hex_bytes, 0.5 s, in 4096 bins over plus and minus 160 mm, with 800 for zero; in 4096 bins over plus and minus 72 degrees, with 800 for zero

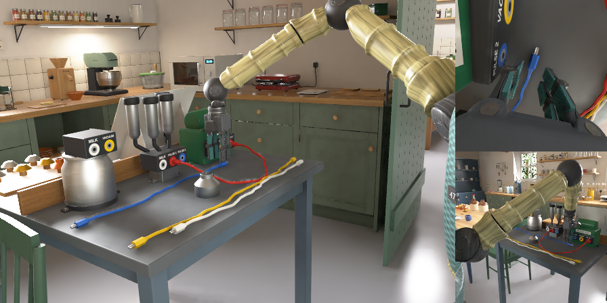R -46 382 1445, 0 100 0, 81 0 -59, 40. Camera 433, -1 25 97, 100 4 0

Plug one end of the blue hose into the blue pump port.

7E47F78D1800800800B69
